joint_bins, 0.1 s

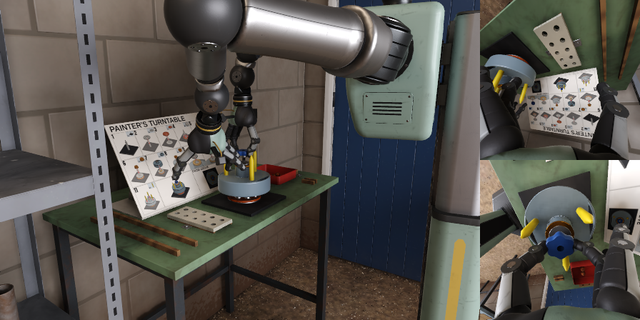R joints 115 19 -118 109 -64 17 -162, 480 -76 168, -1 0 -100, 94 -35 -1, 33, tips 0 -26 144, 23 87 141, 0 25 146, -23 81 144. L joints 108 64 -117 133 -47 -11 22, 482 171 168, 36 -39 -85, 67 74 -5, 124, tips 0 72 145, 23 -102 129, 0 -70 146, -23 -102 129. Torso joints 759. Base. Camera -15 979 425, 42 -87 -24, -90 -43 -1

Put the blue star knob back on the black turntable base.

127 128 127 128 129 127 128 38 128 128 128 128 128 128 128 128 128 128 128 128 128 128 128 128 128 128 128 252 128 128 128 128 128 128 128 128 128 128 128 128 128 128 128 128
